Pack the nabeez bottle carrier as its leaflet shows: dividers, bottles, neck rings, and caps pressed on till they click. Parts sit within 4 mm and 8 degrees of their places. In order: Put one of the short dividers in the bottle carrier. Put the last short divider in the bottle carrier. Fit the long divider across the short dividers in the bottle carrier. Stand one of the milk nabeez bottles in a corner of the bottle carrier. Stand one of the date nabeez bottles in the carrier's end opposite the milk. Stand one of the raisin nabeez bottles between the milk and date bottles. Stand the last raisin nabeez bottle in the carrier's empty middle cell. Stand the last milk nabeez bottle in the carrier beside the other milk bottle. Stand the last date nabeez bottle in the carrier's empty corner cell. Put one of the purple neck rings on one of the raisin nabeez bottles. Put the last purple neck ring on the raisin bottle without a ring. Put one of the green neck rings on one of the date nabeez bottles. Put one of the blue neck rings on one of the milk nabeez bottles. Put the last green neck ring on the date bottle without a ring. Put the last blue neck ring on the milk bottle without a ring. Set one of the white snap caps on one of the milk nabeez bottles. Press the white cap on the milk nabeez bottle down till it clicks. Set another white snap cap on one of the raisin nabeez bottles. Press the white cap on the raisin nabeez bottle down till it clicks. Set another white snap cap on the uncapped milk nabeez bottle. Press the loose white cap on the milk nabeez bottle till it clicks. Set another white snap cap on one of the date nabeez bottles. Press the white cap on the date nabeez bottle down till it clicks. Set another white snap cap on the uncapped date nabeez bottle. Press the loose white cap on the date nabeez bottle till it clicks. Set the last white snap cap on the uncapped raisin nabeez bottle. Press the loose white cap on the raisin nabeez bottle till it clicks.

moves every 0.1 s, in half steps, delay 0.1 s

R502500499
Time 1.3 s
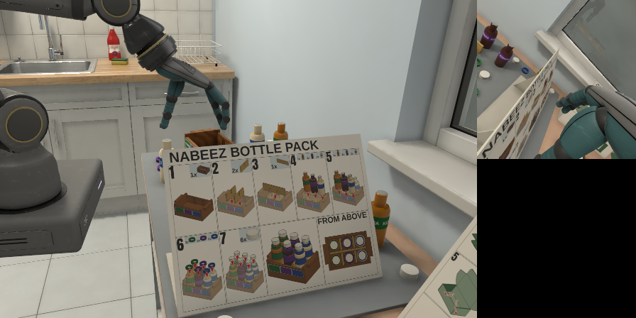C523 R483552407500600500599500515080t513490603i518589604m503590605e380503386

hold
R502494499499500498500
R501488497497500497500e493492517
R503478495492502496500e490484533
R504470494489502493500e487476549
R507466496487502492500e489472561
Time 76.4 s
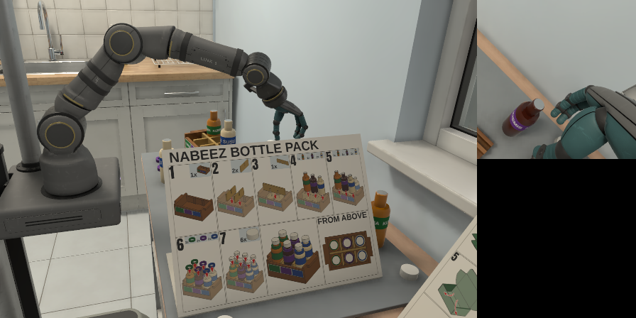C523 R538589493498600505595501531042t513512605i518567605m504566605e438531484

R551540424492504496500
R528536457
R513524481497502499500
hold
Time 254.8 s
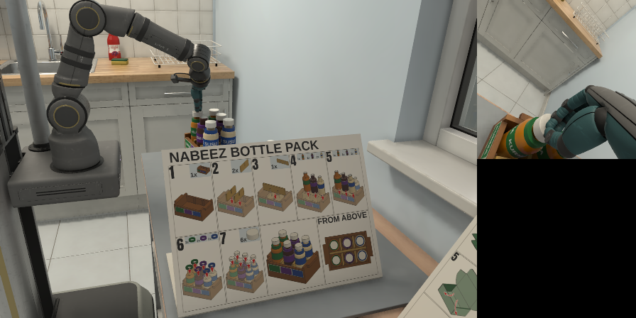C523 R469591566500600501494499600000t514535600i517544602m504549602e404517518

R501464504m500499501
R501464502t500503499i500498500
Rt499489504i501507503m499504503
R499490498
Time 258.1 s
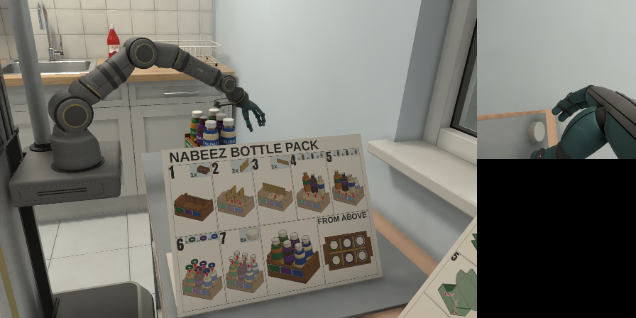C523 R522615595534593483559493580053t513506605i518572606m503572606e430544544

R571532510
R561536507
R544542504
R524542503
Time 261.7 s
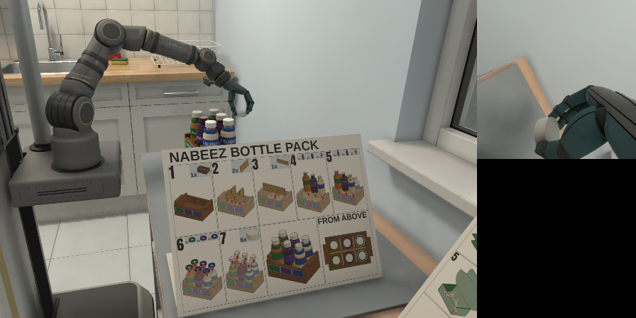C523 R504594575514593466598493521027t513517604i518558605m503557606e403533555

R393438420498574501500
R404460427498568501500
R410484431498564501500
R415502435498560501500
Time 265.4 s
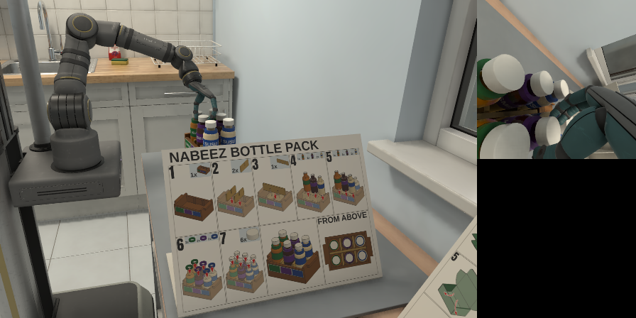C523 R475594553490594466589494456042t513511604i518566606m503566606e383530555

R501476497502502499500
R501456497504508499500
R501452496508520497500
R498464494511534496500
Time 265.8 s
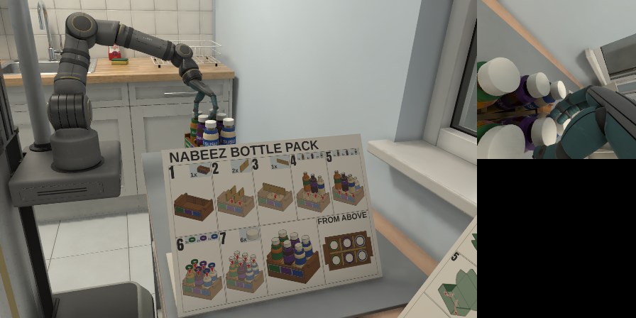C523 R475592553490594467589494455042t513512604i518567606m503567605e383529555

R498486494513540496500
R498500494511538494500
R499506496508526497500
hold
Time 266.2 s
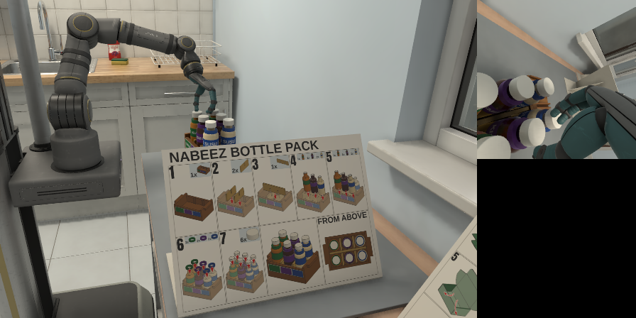C523 R474588553487596475579495439042t513512604i518567606m503567605e385530555

hold
hold
hold
R501502497499500498500t500506500i500494500m500495500
R503504497t500511500i500488500m500489500
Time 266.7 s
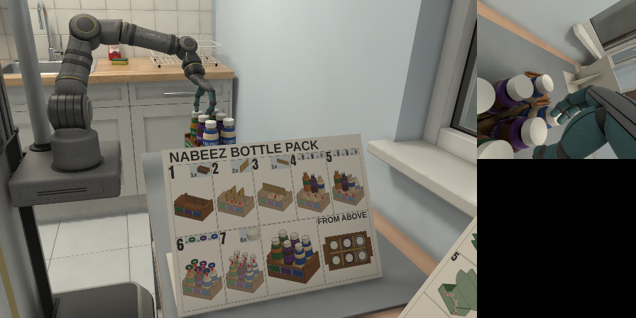C523 R474588553486596477575496434042t513512604i518567606m503567605e386530556

Rt500512500i500487500m500488500
R502504499t500511500i500493500m500490500
R502504499t500504500i500495499m500495500
R502506499t500503500m500497500
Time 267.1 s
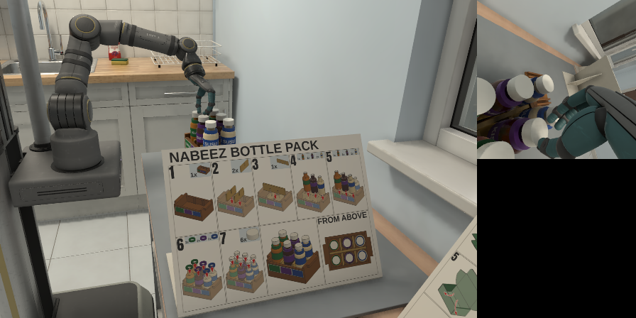C523 R475589553487596477575495434019t513523605i518555606m503555605e385531556

R501506497t500501499i500496499m500499500
R501506497t501507498i499493499m500497499
R499512498t500502500i499500500m500499500
R499520496t500507498i499498499m500498499
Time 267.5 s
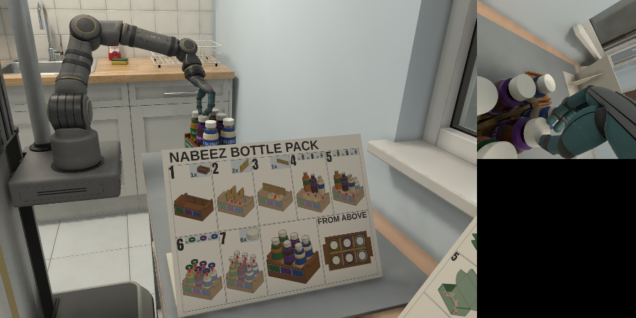C523 R475590553487596477575495434012t513526604i518551605m503552605e385531557

R499528496t499498501i500503501m500501501
R500536494t500497501i501503501
R500538494i501503501
R500534494t501501500i501500500m500499499
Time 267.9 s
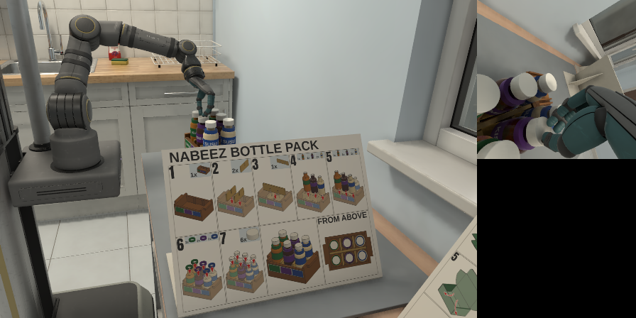C523 R474591553488597477575494434008t512530603i517550604m503552605e385531557

R501520497t501505499i500498500m500497499
R502504499
R502484499t502507498i500496499m500497499
R499468498
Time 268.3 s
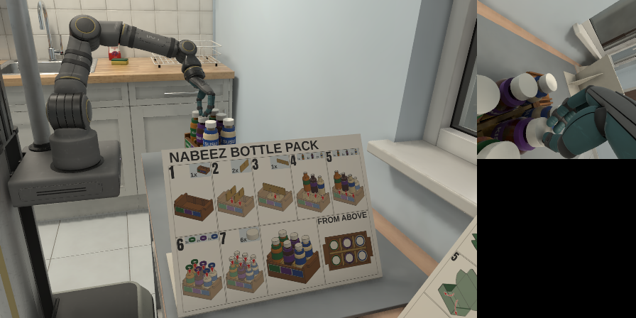C523 R475591553487597478575494434005t511531603i517549604m503550605e386531557

R499464498t500493502i501505502m500503501
Ri501506502
hold
R502496499
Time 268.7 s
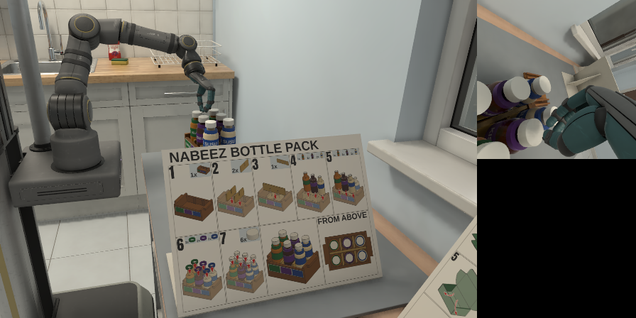C523 R475587553487596477575495434008t513530603i518551605m503551605e385530556

Re498506507
hold
hold
hold
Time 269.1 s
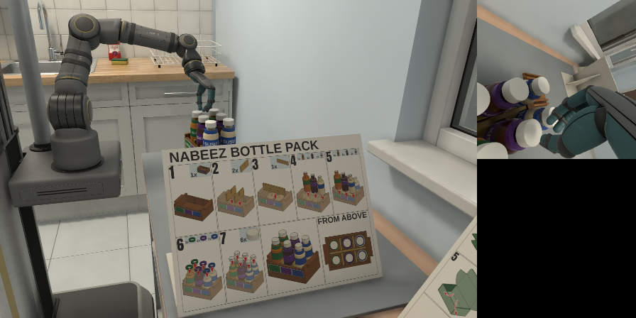C523 R475586553487596477575495434013t512527604i518553605m503552605e385530556

hold
R492474494t500494500i500506500m500506500
R479448488t500488500i500511500m500512500
R462428481t500483500i500516500m500516500
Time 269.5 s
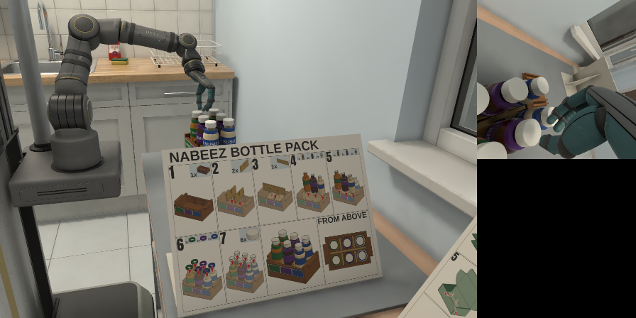C523 R474585553487596477575495434018t512524604i518555605m503554605e385530556

R451426474t500484500i500515500m500515500
R447438473m500510500
R449454475
R465472482
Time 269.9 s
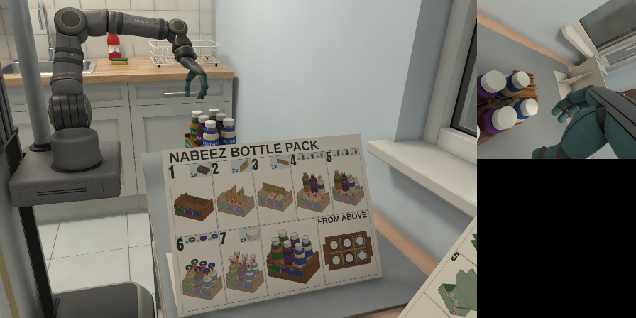C523 R467574550487597477575495434050t512508604i518571605m503571605e379526550

hold
hold
hold
R501500497
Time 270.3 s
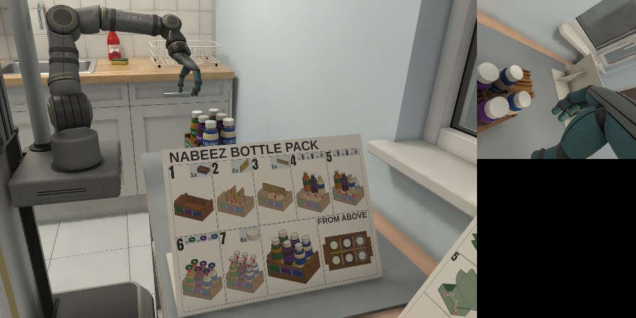C523 R463571548487596477575495434053t512507604i518572605m503572605e374524546

hold
hold
hold
hold
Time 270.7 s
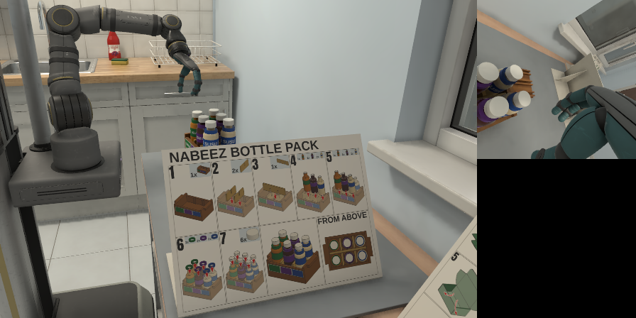C523 R463571548487596477575495434053t512506604i518572605m503572605e374524546

hold
hold
hold
hold
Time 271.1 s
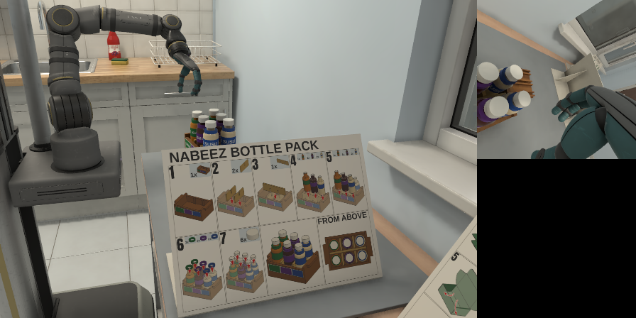C523 R463571548487596477575495434053t512506604i518572605m503572605e374524546

done
